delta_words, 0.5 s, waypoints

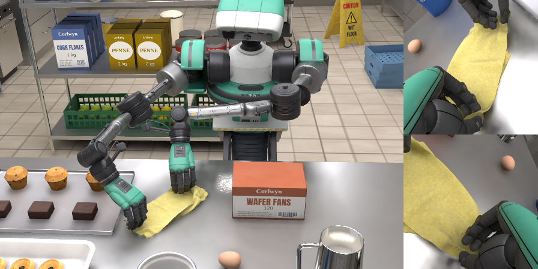R -217 857 1075, -1 100 0, 88 0 -47, 7, tips 15 34 124, 21 57 125, 4 56 125, -13 55 122, -28 60 109. L -105 857 1223, 0 100 -2, -4 2 100, 5, tips 15 -35 124, 21 -54 125, 4 -57 125, -12 -53 122, -28 -57 109. Camera 872, -2 48 88, 100 4 0

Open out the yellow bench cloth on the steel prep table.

R left 2 down 5 away 1 tipaway 0 close 7t500508500i500492500m500490500r500491500l500491500 L left 1 down 3 tipaway 0 close 5t500494500i500504500m500507501r500505500l500508500
